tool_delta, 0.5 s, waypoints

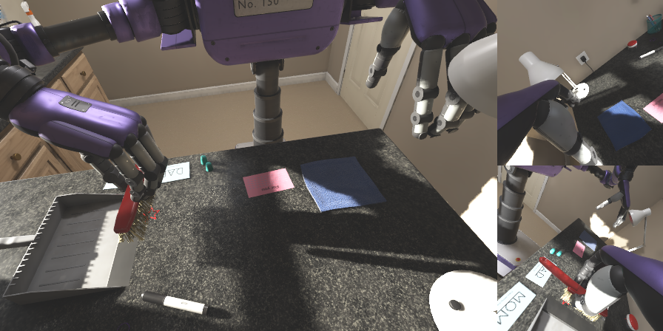R -288 403 375, 2 100 -9, 99 0 13, 30, tips 26 51 218, 36 107 219, 7 107 219, -22 106 213, -48 106 191. L 300 291 470, 0 100 0, -14 0 99, 168, tips 26 19 216, 37 -182 218, 7 -183 219, -22 -184 213, -49 -181 180. Camera 1423, -5 70 71, 100 7 0

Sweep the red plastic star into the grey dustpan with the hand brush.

R522563539499501486485t499533489i499482494m500491497r501494498l500501500 L500500500500500500500
